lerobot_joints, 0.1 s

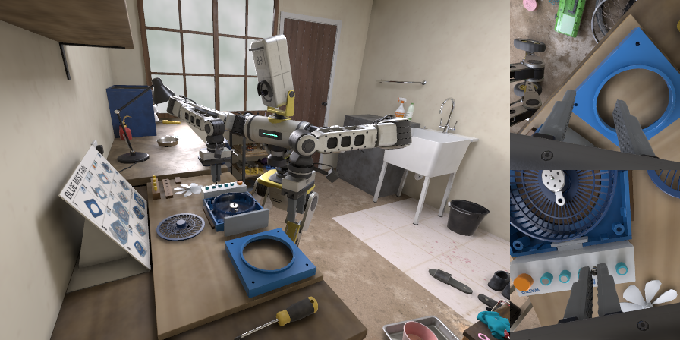R joints 113 36 -105 122 -74 80 18, 342 -103 123, -1 0 -100, 90 -44 0, 8. L joints 125 59 -120 105 -73 86 -49, 424 291 151, 0 0 -100, 100 -1 0, 45. Torso joints 369. Base. Camera 990 535 514, -77 -53 -36, -58 82 3
{"right_j1.pos": 113.1, "right_j2.pos": 36.0, "right_j3.pos": -104.7, "right_j4.pos": 121.8, "right_j5.pos": -74.2, "right_j6.pos": 80.1, "right_j7.pos": 18.3, "right_grip.pos": 7, "left_j1.pos": 125.1, "left_j2.pos": 58.5, "left_j3.pos": -120.0, "left_j4.pos": 105.4, "left_j5.pos": -73.2, "left_j6.pos": 86.2, "left_j7.pos": -48.9, "left_grip.pos": 41, "t1.pos": 369.3, "forward.pos": 0.0, "left.pos": 0.0, "turn_left.pos": 0.0}

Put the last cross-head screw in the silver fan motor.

{"right_j1.pos": 112.4, "right_j2.pos": 25.6, "right_j3.pos": -103.8, "right_j4.pos": 115.6, "right_j5.pos": -73.1, "right_j6.pos": 78.3, "right_j7.pos": 20.1, "right_grip.pos": 0, "left_j1.pos": 125.1, "left_j2.pos": 58.6, "left_j3.pos": -120.0, "left_j4.pos": 105.4, "left_j5.pos": -73.1, "left_j6.pos": 86.2, "left_j7.pos": -48.9, "left_grip.pos": 41, "t1.pos": 369.3, "forward.pos": 0.0, "left.pos": 0.0, "turn_left.pos": 0.0}
